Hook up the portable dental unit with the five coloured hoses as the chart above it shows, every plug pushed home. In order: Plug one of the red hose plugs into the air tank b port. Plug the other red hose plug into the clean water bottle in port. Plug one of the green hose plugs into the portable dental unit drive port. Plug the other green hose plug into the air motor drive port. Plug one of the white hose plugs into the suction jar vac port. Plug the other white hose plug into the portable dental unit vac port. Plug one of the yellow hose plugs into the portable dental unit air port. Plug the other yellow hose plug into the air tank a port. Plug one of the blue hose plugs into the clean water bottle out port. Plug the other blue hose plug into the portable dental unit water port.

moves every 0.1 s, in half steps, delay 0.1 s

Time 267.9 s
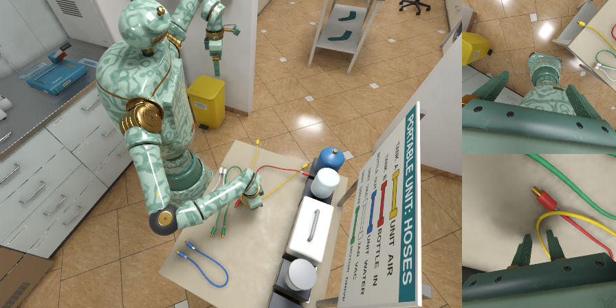C554 R516723347513599504467500594029e446659309 L481642471500600500499500400110e469583543

hold
hold
hold
hold
R498486496
R498474490
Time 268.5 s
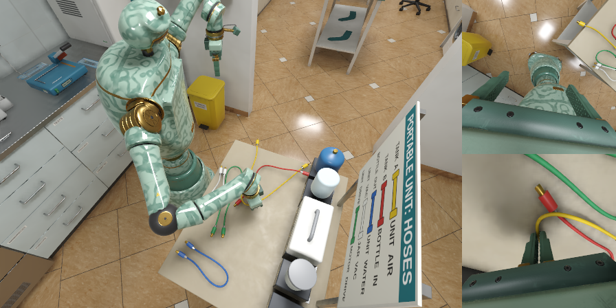C554 R516723347513599504467500594005e446659309 L481642471500600500499500400110e469583543

R493460476
R489454460
R484466442
R482486428
R480500419
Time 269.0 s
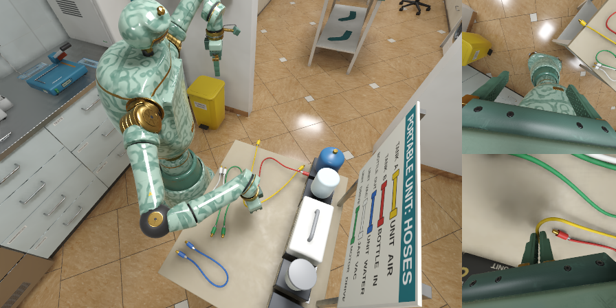C554 R514714337514599505467500594005e440649304 L481642471500600500499500400110e469583543

R478506419
R478506419
R480506421
R480510421
R480516425
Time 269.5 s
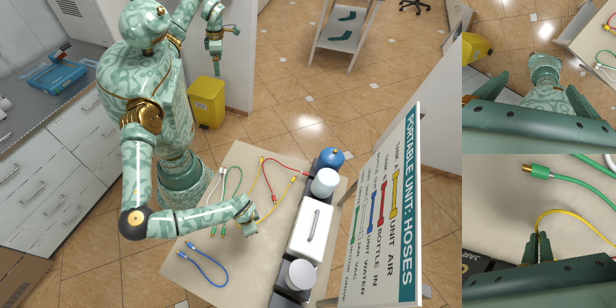C554 R508716316513599505466500594005e432640301 L481642471500600500499500400110e469583543

R484522438
R489526454
R491524470
R496518482498500498540
R498510492498500498540
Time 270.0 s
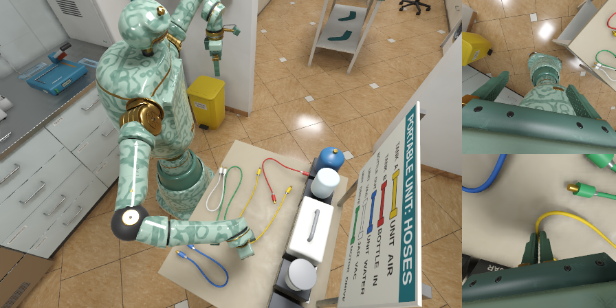C554 R505721303513599505466500594005e431639300 L481642471500600500499500400110e469583543

R498504498500500500540
R498500500500500500526
hold
hold
R500496500
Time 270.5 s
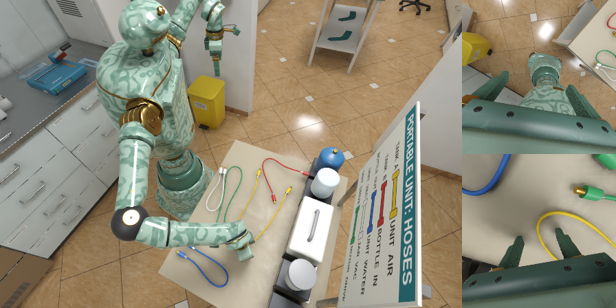C554 R505723302514599504466500594061e431639300 L481642471500600500499500400110e469583543

R498488500
R496474500
R494458498
R492446498
R492444498
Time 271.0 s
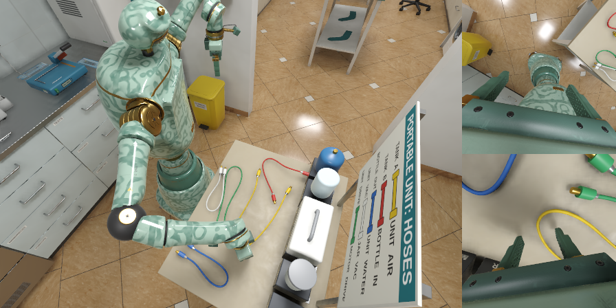C554 R504716302514599504466501594061e429634300 L481642471500600500499500400110e469583543

R492452498
R494464498
R498476500
R500488500
R500496500
